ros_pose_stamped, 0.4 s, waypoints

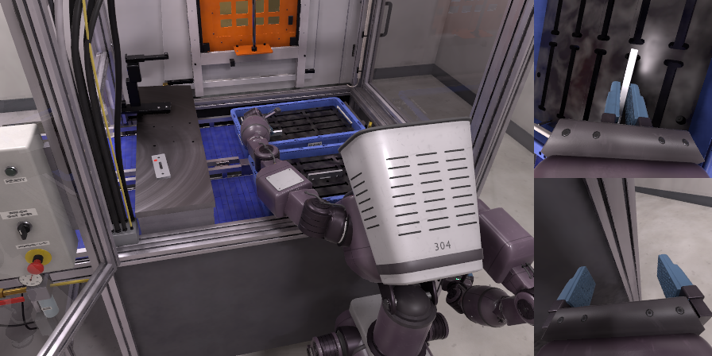R 239 -338 638, 86 -47 -20, -47 -88 0, 94. L 1065 205 843, 41 -53 -74, -90 -13 -41, 12. Camera -675 629 1922, 77 -19 -60, -22 -97 1
right_pose: {position: {x: 0.2394, y: -0.3377, z: 0.6381}, orientation: {x: 0.751, y: -0.189, z: 0.613, w: 0.156}}
right_gripper: {position: 0.0940}
left_pose: {position: {x: 1.0651, y: 0.2048, z: 0.8432}, orientation: {x: 0.661, y: -0.659, z: 0.356, w: 0.045}}
left_gripper: {position: 0.0122}

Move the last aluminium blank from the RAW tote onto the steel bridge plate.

right_pose: {position: {x: 0.2382, y: -0.3381, z: 0.6382}, orientation: {x: 0.751, y: -0.189, z: 0.613, w: 0.156}}
left_pose: {position: {x: 1.0638, y: 0.2058, z: 0.8674}, orientation: {x: 0.659, y: -0.655, z: 0.367, w: 0.036}}
left_gripper: {position: 0.0000}
